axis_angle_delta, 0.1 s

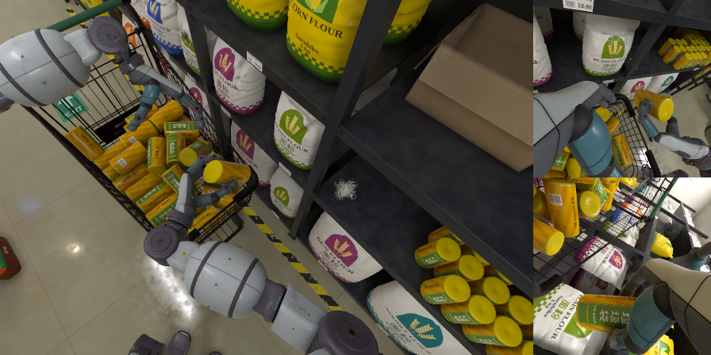R 633 35 970, 85 -52 -8, 52 85 2, 51, tips 22 22 153, 30 95 154, 5 94 154. L 655 212 1055, -69 -37 -62, -71 53 47, 119, tips 22 36 139, 30 -151 139, 6 -151 140. Base. Camera 349 -226 1675, 42 19 -89, 44 -90 2

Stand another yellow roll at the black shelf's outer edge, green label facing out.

right position: -1.1 -6.0 -3.2; rotation: 0.59 0.50 -0.63 6.3; gripper: 3.7; thumb: 0.0 2.1 -0.4; index: -0.1 -1.4 -0.2; middle: 0.0 -0.7 -0.2
left position: -4.8 1.7 -3.2; rotation: 0.01 -0.68 -0.73 14.0; thumb: 0.0 0.0 0.0; index: 0.0 0.0 0.0; middle: 0.0 0.0 0.0
base: 0.0 0.0 0.0
